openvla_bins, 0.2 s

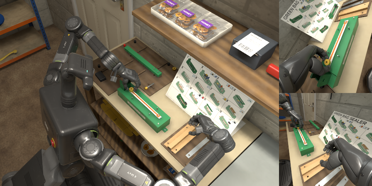R 240 160 1226, -46 36 81, 17 -86 48, 35, tips 15 22 124, 21 72 125, 4 72 125, -12 73 122, -28 74 109. L -47 -25 1456, -3 63 77, -100 1 -5, 24, tips 15 -28 125, 24 -66 126, 7 -67 126, -10 -40 66, -22 -39 60. Base. Camera 2000, 0 -63 -77

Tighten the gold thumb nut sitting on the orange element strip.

128 128 128 128 128 128 93 128 128 128 128 128 128 128 128 128 128 128 128 128 128 128 129 129 129 128 92 82 40 128 126 128 128 132 128 128 132 128 128 128 128 128 128 128 128 128 128
